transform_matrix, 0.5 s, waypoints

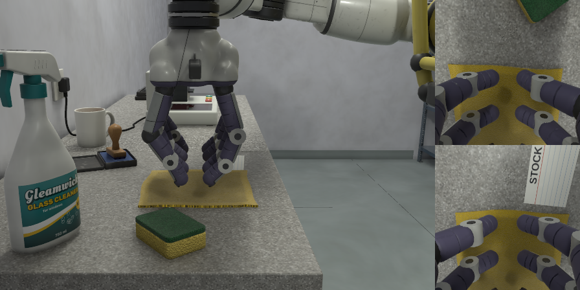R 711 99 62, 0 0 -100, -100 -3 0, 27, tips 29 -26 234, 29 26 235, -29 27 234, -29 -27 235. L 705 238 62, 0 0 -100, 100 3 0, 24, tips 29 25 235, 29 -25 235, -29 -25 235, -29 25 235. Camera 677 996 291, -1 -97 -24, -100 1 0
right matrix: 0.033 -0.999 -0.001 0.711 -0.999 -0.033 -0.002 0.099 0.001 0.001 -1.000 0.062; gripper: 0.027; thumb: 0.029 -0.026 0.234; index: 0.029 0.026 0.235; middle: -0.029 0.027 0.234; ring: -0.029 -0.027 0.235
left matrix: -0.032 0.999 -0.001 0.705 0.999 0.032 0.002 0.238 0.002 -0.001 -1.000 0.062; gripper: 0.024; thumb: 0.029 0.025 0.235; index: 0.029 -0.025 0.235; middle: -0.029 -0.025 0.235; ring: -0.029 0.025 0.235

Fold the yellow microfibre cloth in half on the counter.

right matrix: 0.040 -0.999 0.003 0.710 -0.999 -0.040 -0.001 0.101 0.001 -0.003 -1.000 0.035; gripper: 0.020; thumb: 0.029 -0.025 0.235; index: 0.029 0.025 0.235; middle: -0.029 0.024 0.234; ring: -0.029 -0.025 0.235
left matrix: -0.031 1.000 0.000 0.705 1.000 0.031 -0.001 0.236 -0.001 0.000 -1.000 0.035; gripper: 0.023; thumb: 0.029 0.024 0.235; index: 0.029 -0.024 0.235; middle: -0.029 -0.024 0.235
